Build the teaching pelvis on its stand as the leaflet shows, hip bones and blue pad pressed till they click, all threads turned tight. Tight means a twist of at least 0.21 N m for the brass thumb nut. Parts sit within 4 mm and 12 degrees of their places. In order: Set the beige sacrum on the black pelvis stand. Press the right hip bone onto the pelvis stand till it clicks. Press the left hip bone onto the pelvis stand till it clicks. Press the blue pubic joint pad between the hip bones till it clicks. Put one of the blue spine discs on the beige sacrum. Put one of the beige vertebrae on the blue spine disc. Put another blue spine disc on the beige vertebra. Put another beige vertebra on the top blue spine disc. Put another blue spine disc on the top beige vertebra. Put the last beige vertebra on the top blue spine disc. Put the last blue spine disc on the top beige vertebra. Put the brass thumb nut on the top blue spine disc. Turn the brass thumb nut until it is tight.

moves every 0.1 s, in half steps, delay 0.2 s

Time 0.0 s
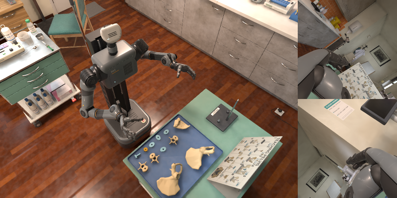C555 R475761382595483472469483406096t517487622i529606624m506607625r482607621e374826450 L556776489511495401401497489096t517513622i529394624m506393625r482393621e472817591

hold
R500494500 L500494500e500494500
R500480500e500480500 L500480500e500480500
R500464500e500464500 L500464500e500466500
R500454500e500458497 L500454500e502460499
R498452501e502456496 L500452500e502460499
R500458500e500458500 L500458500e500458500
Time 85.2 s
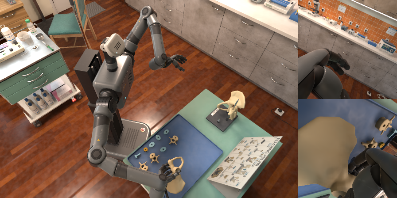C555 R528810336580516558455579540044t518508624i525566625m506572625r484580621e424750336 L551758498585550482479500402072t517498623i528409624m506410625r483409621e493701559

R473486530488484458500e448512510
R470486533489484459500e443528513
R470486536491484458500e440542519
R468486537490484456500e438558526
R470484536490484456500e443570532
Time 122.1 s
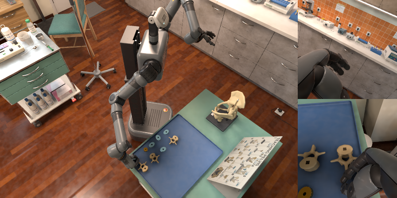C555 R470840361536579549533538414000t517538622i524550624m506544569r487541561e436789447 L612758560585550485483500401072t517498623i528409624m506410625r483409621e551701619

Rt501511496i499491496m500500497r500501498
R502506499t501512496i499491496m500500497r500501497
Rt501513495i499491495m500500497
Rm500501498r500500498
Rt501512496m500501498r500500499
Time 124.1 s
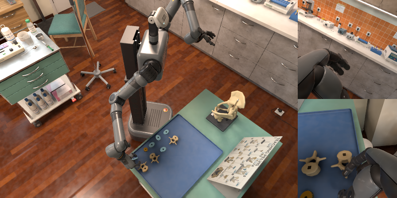C555 R470836360540579547536533413019t516522623i526571625m506544574r487540566e436789448 L612758560585550485483500401072t517498623i528409624m506410625r483409621e551701619

R494490499494500492500
R494490499495500491500t501501500i500499500
R493490501495498491500
R494490499495498491500
R493490498496500493500
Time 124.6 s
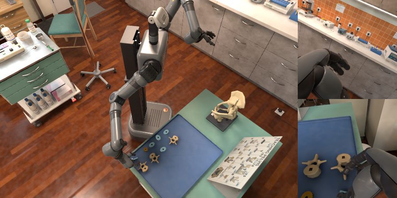C555 R468833359547577543539526411023t517519623i526573625m506544575r487540566e436790450 L612758560585550485483500401072t517498623i528409624m506410625r483409621e551701619

R493490498496500493500
R493492501494500492500
R494492502494500492500
R494490499496500493500
R493490498496498493500
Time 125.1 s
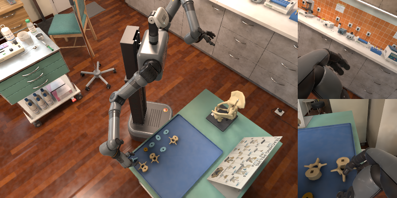C555 R466831359552576539540518410022t517520623i526573625m506544575r487540566e436791451 L612758560585550485483500401072t517498623i528409624m506410625r483409621e551701619

R494492499496498493500
R496494501498500494500
hold
R500500500
hold
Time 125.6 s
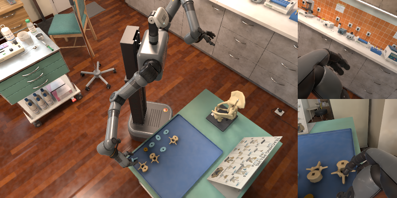C555 R465829359556574538542514410022t517520623i526573625m506544575r487540566e436791451 L612758560585550485483500401072t517498623i528409624m506410625r483409621e551701619

R500500500498500501500
R501498502495502509500
R501496502490504519500
R503494503485508528500
R499492506480510538500
R497492505477510540500
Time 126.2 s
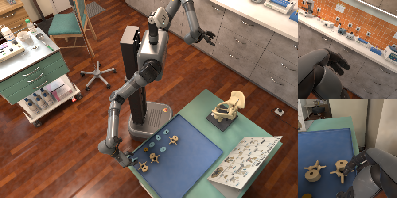C555 R465829359549581532538513409022t517520623i526573625m506544575r487540566e435791456 L612758560585550485483500401072t517498623i528409624m506410625r483409621e551701619

R492492506477510540500
R491494508478510539500
R490494506480510538500
R491494505482508531500
R493496504488506523500
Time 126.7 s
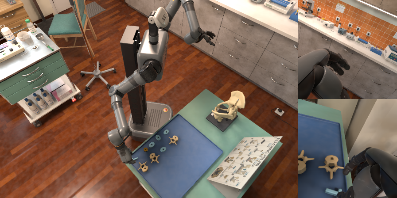C555 R462828360518598510525505403022t517520623i526573625m506544575r487540566e433790468 L612758560585550485483500401072t517498623i528409624m506410625r483409621e551701619

R494498502493502514500
hold
R500502500500500500500
hold
Rt500501500i500498500
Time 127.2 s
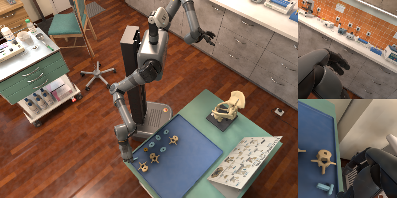C555 R460827360503600501522500402022t517520623i526573625m506544575r487540566e434791470 L612758560585550485483500401072t517498623i528409624m506410625r483409621e551701619

R503504500t500504500i500494500
R506510501
R507516499t500504500i500494500
R506516498t500504500i500494500
R507516499i500494500
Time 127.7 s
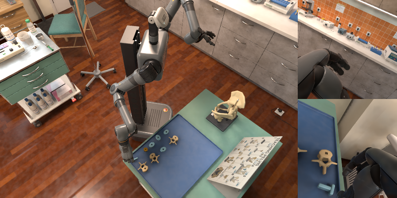C555 R461828360504600501521500402017t517522623i525568625m506544575r487540566e434792470 L612758560585550485483500401072t517498623i528409624m506410625r483409621e551701619

R507516499t500504500i500494500
R507516499t500504500i500494500
R507514499t500504500i500494500
R507514499t500504500i500494499
R506514501t500504500i500493499
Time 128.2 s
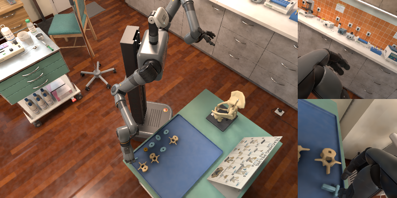C555 R463833360504600501521500402007t517528623i525559625m506544575r487540566e436794470 L612758560585550485483500401072t517498623i528409624m506410625r483409621e551701619

R503514500t500504500i500494500
R502512499t500504500
R502510499t500504500
R500508500t500505500
R500508500t500505500
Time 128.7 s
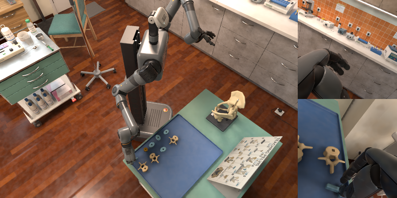C555 R464837360504600501521500402000t517534624i524551625m506544575r487540566e438795470 L612758560585550485483500401072t517498623i528409624m506410625r483409621e551701619

R500508500t500505500
R500506500t500505500
Rt500502499i500497499
Rt500507497i499492497m500500498r500500499
Rt501510497i499489496m500500497r500500497
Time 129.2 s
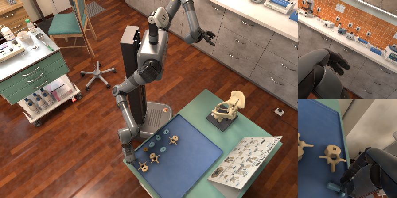C555 R464838360504600501521500402000t517539624i524551625m506544575r487540566e438796470 L612758560585550485483500401072t517498623i528409624m506410625r483409621e551701619

Rt501504499i500496499m500500497
R500500500m500500497r500500497
Rt501503499i500498499m500500497r500501498
hold
Rm500500499
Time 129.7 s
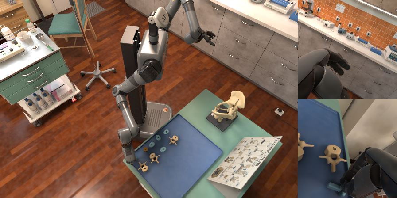C555 R464838360504600501521500402000t516539624i524549625m506544571r487540563e438796470 L612758560585550485483500401072t517498623i528409624m506410625r483409621e551701619

Rt501503499i500499500m500500501
Rt500502499i500501500m500500502r500500501
Rt500503499m500500502r500500502
Rt501504499i500498499m500500501r500500501
R500502500t501504499i500499500m500500499
R500504500t501503499i500501500m500500499r500500499
Rm500499500r500499500
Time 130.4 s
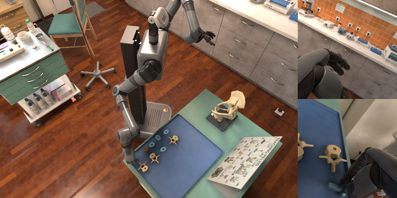C555 R464838360504600501521500402000t516539623i524549624m506544570r487541563e438796470 L612758560585550485483500401072t517498623i528409624m506410625r483409621e551701619

Rt501506498i500496498m500500501r500500499
R500504500t501511496i499492496m500500499r500500499
R500506500t501512496i499492496m500500497r500500497
Rt501506498i500499499r500500497
Rt501502499i500503501m500500497
Ri500504501m500501499r500501500
Rt501504499i500500499m500500501r500500502
Rt502511496i500493496m500500501r500500501
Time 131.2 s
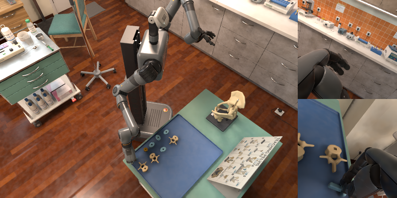C555 R464838360504600501521500402000t515539623i524548624m506544567r487541560e438796470 L612758560585550485483500401072t517498623i528409624m506410625r483409621e551701619

R502504499t502514494i499489494m500500499r500501499
R504504499i499491494m500500497r500501497
R512504498t502507497i500499498
R517504499t502500500i501505501m500500497r500501497
R520502499m500501499r500500499
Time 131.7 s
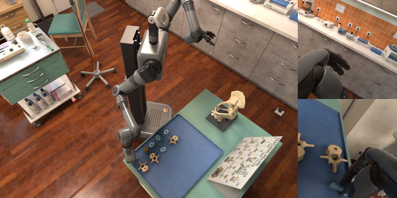C555 R465839360504600501521500402000t513541621i524547623m506544566r487542559e438796470 L612758560585550485483500401072t517498623i528409624m506410625r483409621e551701619

R520502499m500500501r500500501
R522504498t502504499i500495498m500500503r500499503
R520504499t502510496i499489495m500500502r500500502
R517504499t502512495i499488494m500501499r500500499
R514504498t502508497i499492496m500500497r500501497
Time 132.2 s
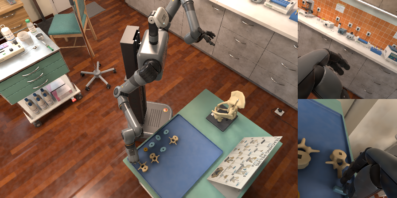C555 R471839360504600501521500402000t514542621i524549624m506544567r487542560e440798469 L612758560585550485483500401072t517498623i528409624m506410625r483409621e551701619

R510502499t502499501i500501501m500500497
Rt502491503i501507503m500499510r500498509
R500502500t501492502
Rt501494502m500500509
Ri500501500
